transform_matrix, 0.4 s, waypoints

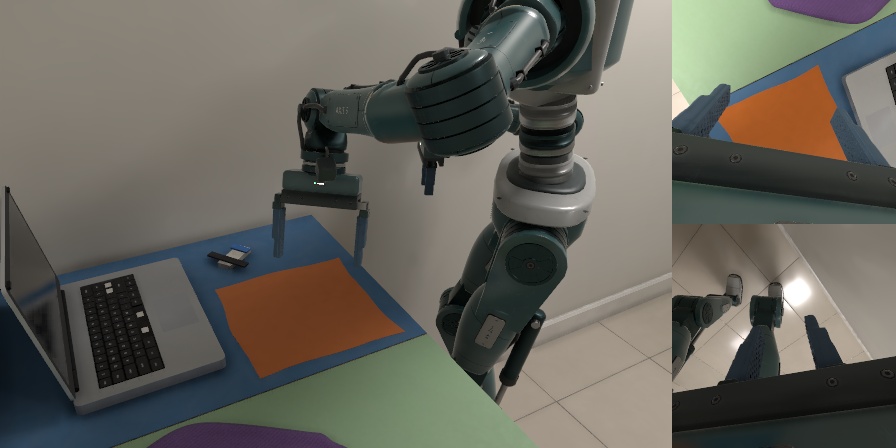R 231 -161 833, 0 0 -100, 35 -94 0, 44. L 281 414 972, -5 34 -94, 99 17 1, 110. Base. Camera 7 1071 1426, 30 -81 -49, -94 -35 0
right matrix: 0.938 0.347 0.003 0.231 0.347 -0.938 0.000 -0.161 0.002 0.001 -1.000 0.833; gripper: 0.044
left matrix: -0.159 0.986 -0.050 0.281 0.925 0.167 0.340 0.414 0.344 0.008 -0.939 0.972; gripper: 0.110
base: 0.000 0.000 0.000

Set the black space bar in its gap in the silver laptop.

right matrix: 0.938 0.347 0.001 0.232 0.347 -0.938 0.001 -0.161 0.001 0.000 -1.000 0.833
left matrix: -0.159 0.986 -0.048 0.281 0.925 0.166 0.341 0.414 0.344 0.010 -0.939 0.971
base: 0.021 0.013 -0.245
